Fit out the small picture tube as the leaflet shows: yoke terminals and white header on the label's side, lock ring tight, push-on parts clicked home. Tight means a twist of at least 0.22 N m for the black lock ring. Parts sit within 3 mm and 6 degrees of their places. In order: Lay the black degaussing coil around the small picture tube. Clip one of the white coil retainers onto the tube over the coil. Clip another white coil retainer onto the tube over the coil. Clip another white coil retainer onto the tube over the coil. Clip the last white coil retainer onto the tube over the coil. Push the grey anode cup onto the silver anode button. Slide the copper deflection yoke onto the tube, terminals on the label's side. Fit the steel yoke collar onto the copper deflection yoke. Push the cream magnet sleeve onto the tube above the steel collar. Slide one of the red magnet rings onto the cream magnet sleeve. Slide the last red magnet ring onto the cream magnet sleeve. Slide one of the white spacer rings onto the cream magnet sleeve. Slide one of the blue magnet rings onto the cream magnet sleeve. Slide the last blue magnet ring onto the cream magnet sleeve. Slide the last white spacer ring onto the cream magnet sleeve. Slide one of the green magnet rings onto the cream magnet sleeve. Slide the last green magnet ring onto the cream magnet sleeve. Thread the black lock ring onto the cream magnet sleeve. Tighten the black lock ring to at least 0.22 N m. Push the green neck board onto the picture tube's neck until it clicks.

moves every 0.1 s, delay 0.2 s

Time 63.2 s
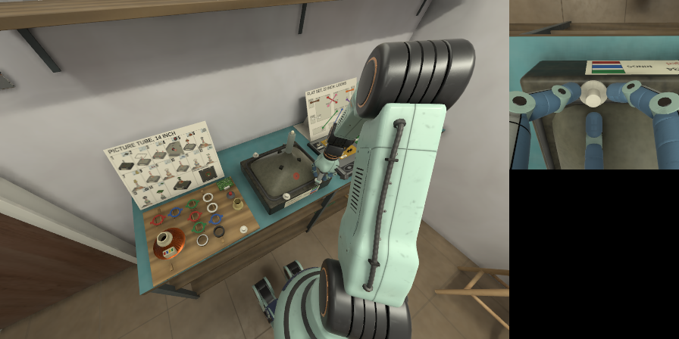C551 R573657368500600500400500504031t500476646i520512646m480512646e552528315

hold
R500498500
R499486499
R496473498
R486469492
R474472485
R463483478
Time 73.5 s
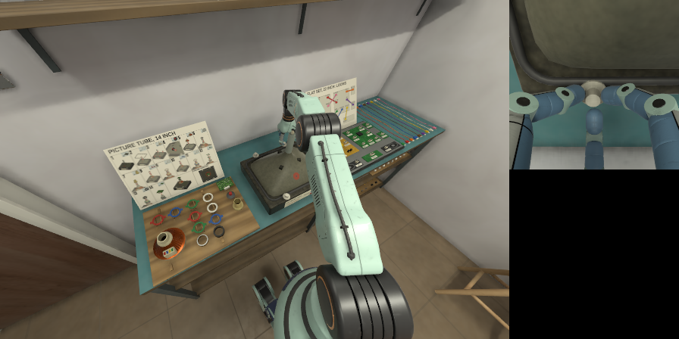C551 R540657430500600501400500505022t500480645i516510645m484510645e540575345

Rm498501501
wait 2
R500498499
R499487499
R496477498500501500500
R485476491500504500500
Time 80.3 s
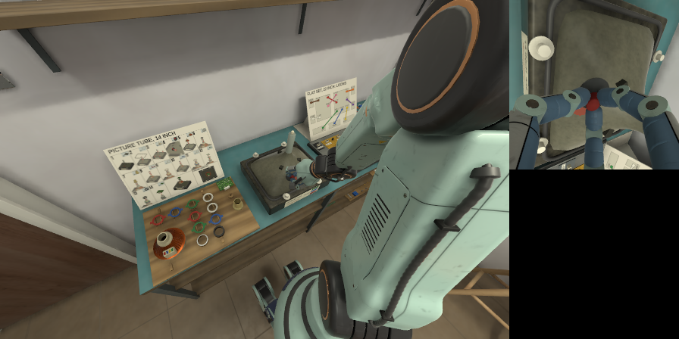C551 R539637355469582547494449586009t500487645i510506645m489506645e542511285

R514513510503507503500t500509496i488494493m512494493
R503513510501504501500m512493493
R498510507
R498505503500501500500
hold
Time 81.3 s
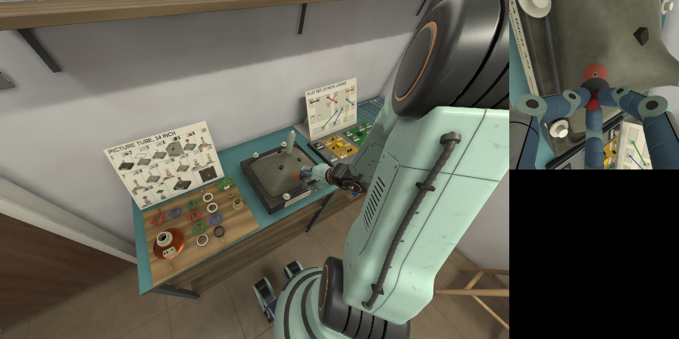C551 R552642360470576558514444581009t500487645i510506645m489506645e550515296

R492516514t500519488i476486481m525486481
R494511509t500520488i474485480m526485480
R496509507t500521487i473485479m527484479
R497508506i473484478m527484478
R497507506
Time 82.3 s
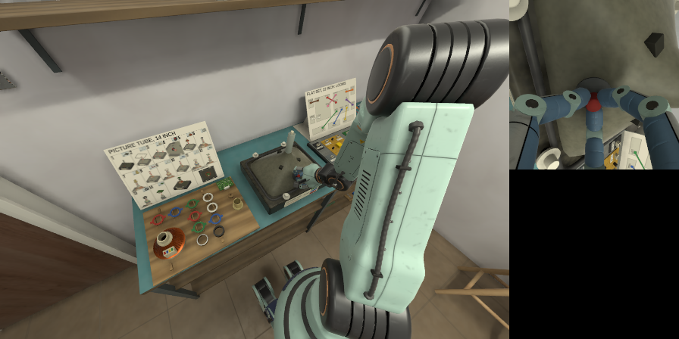C551 R548652368470576558514443581009t500487645i510506645m489506645e550522309

R501496498
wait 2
Rt500513493i485491490m516491490
Rt500501500i499500500m501500500
Rt500498500i502501500m498501500
Rt500496500i503502500m497502500
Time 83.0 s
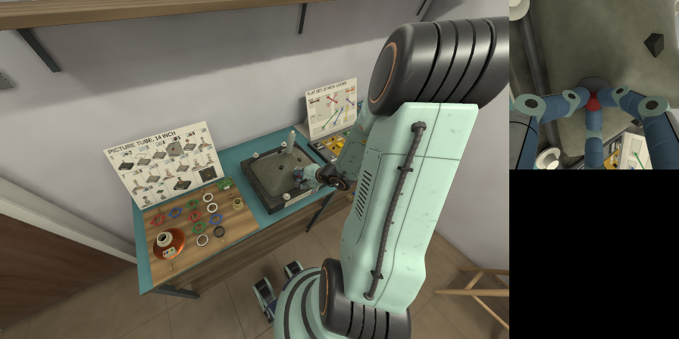C551 R548651367470576557514444582009t500486645i510506645m489506645e550522307

Rt500490500i510506500m491506500
Rt500479500i518510501m482511500
Rt500484500m485509500
Rt500491500m490506501
hold
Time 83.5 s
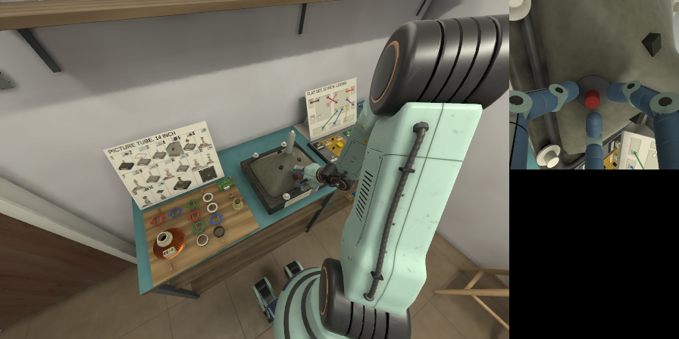C551 R548651367470576557514444582040t500470646i523513646m476514646e550521306

hold
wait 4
R502494496
R505485489500499500500
R502478484500497498500
R492474483499493496500
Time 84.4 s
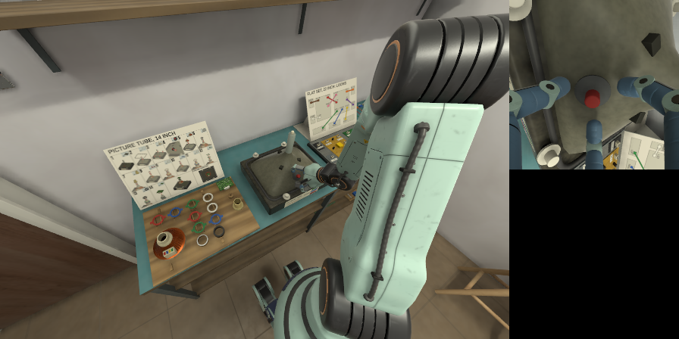C551 R549650366470576557514444582053t500465646i530517646m470517647e550521305

R476476486498489495500
R461479490498486494500
R452483493498486493500
R450486494498486493500
R449489493497485493500
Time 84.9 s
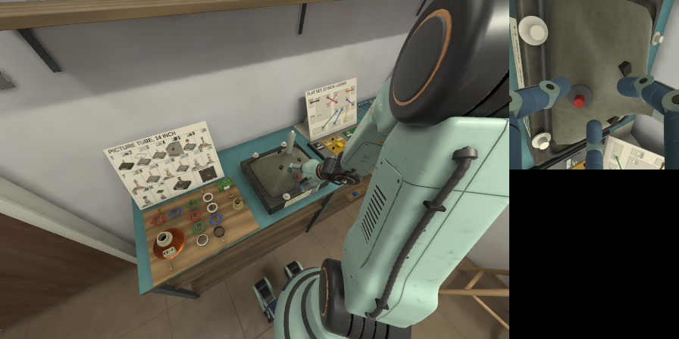C551 R540638358467580551497445584053t500465646i530517646m470517647e543512288

R449491491497485493500
R448492489498485494500
R449494487498485494500
R450497485498485494500
R449498483498485494500
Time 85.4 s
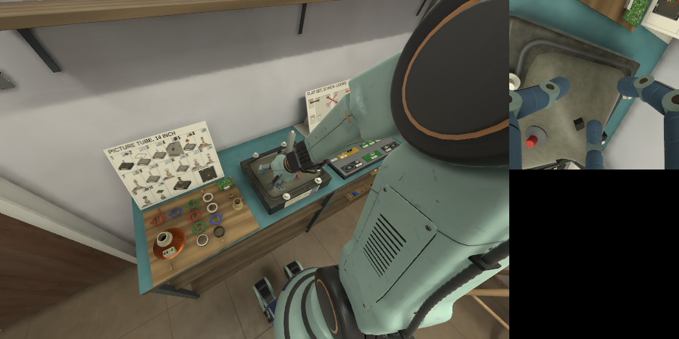C551 R512632353467586539467451581053t500465646i530517646m470517647e537509277

R451500481497485494500
R451502479497485493500
R451504477497485493500
R453505476497486494500
R453506475497485494500
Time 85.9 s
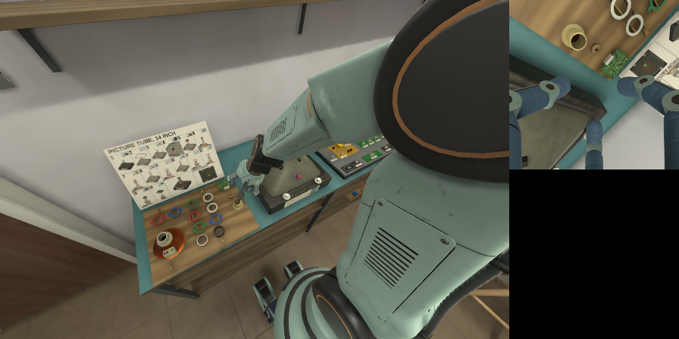C551 R485632343470592526440461570053t500465646i530517646m470517647e533510277

R454507475497485493500
R454508474497486493500
R453508474497486494500
R453508474498485494500
R454508474498485493500
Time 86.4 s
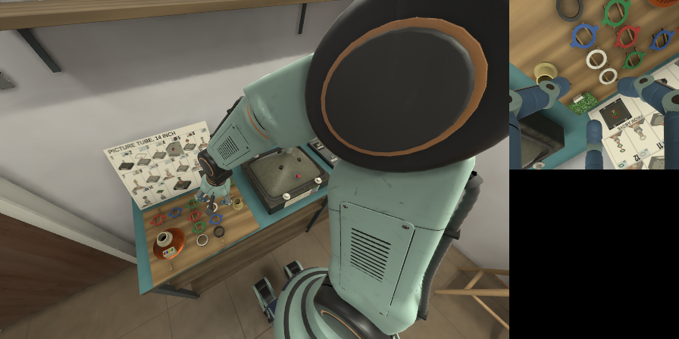C551 R460635330478596515419473552053t500465646i530517646m470517647e522513283

R454508474497485493500
R453508474497485493500
R454508475497486494500
R454509475497485494500
R458513477498486494500
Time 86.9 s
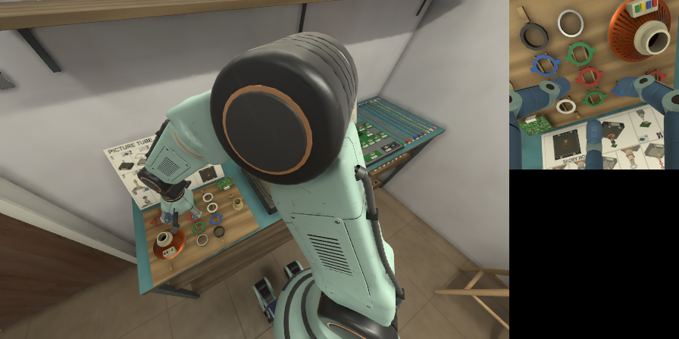C551 R435639316488599506405487528053t500465646i530517646m470517647e503522286

R463518480498487495500
R474521485498490496500
R487519493499494498500
R497513499500497499500
hold
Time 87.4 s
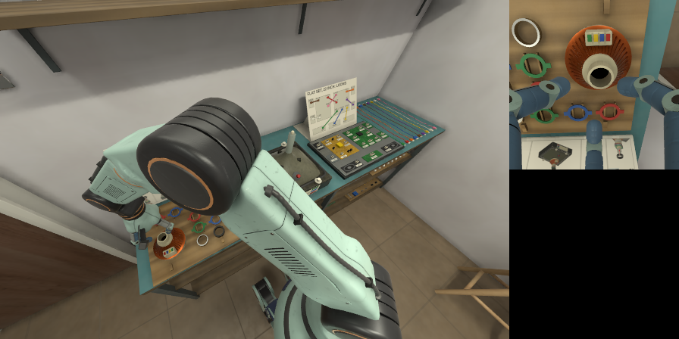C551 R414647305499600500400499505053t500465646i530517646m470517647e484536285

R500501500
hold
hold
R500508500
R499517500500501501500
R499522500
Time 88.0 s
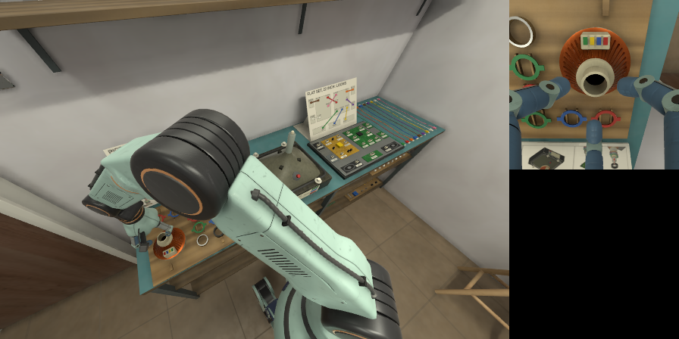C551 R413651304500600500400500502053t500465646i530517646m470517647e481538285

R499522500
R500517500
R500511500
R500505500
hold
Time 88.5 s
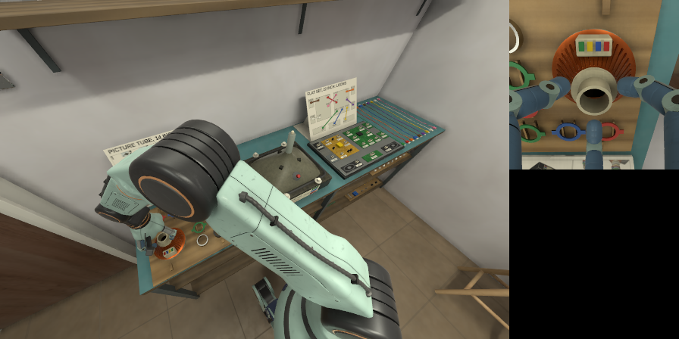C551 R413661304500600500400500503053t500465646i530517646m470517647e478543286

hold
hold
Rt500511501i491495501m505497500
hold
Rt500505500i496498500m505497500
Rt500503500i497498500m505497500
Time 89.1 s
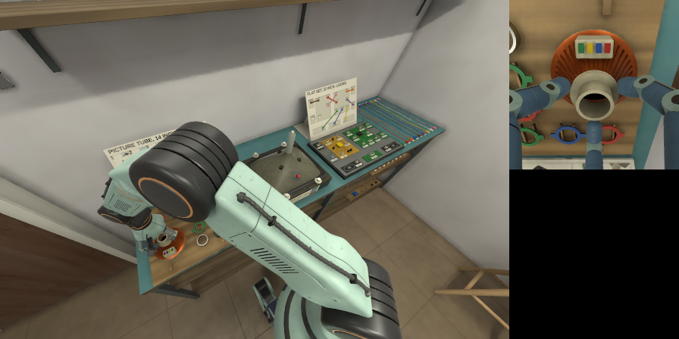C551 R413662304499600500400499503050t500467647i529516646m471517647e477544287

Rt500503499i497498499m502499499
Rt500507498i491495497m506496497
R500492500t500502499i497498499m503498499
R501479501t500505498i494496497m506496498
R506465505m507497498
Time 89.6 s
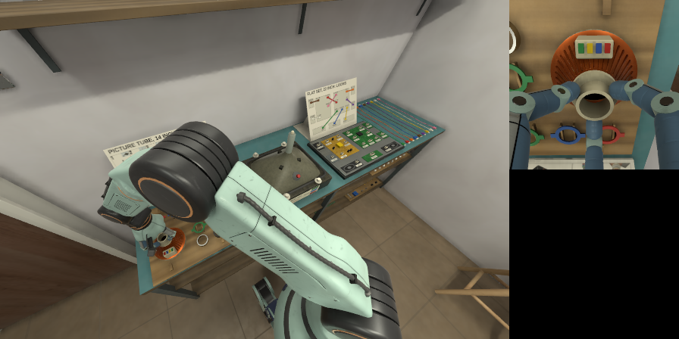C551 R413662304499600500400499503034t500476647i522512647m477513646e477544287

R515458510t500498501i501501501m500500501
R524458516i504503502
R531463521
R535468524
R537471526500501499500
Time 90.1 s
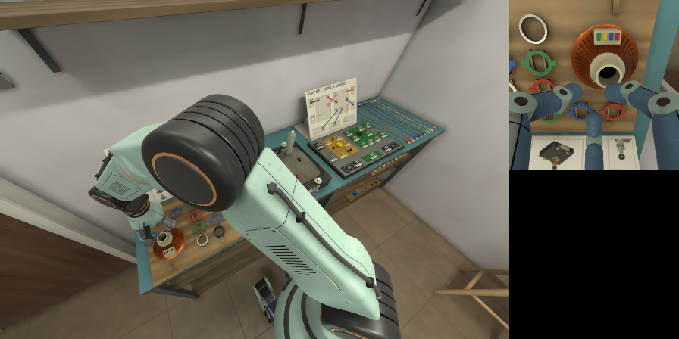C551 R419644308499600500400499503029t500477646i519511646m480511646e487533286

R539473528
R541476528
R541477528
R541477528
R541477529
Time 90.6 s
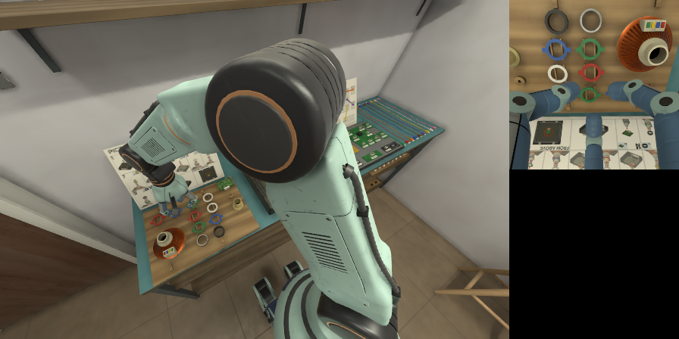C551 R439629322499600500400499504032t500476647i521512646m479512647e505521287

R541478529
R541478529
R540478528
R541477529
R540478528
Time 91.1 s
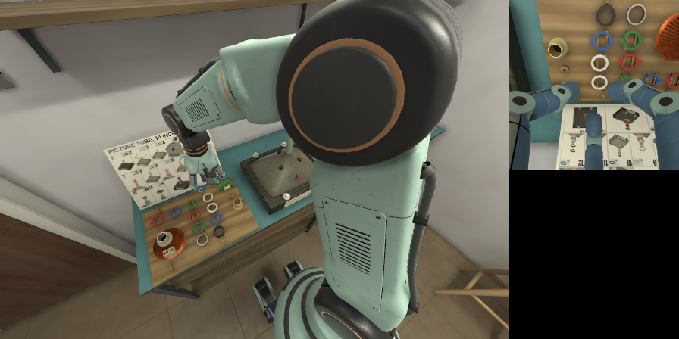C551 R461617337499600500400499504033t500476647i521512646m479512647e520515285

R540478528
R540478528
R540478528
R540478529
R541478529
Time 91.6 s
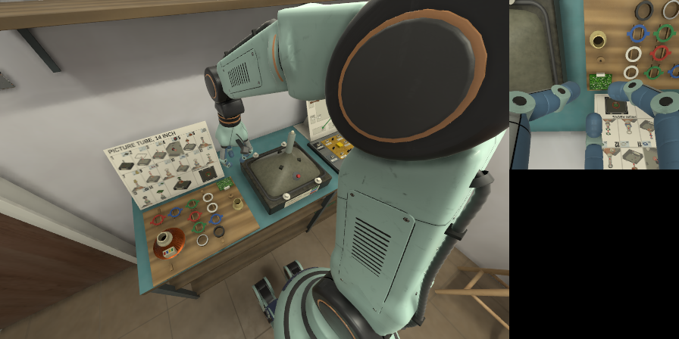C551 R484604352499600500400499504033t500476647i521512646m479512647e529512284

R541478528
R541478528
R541478529
R541478529
R540479528
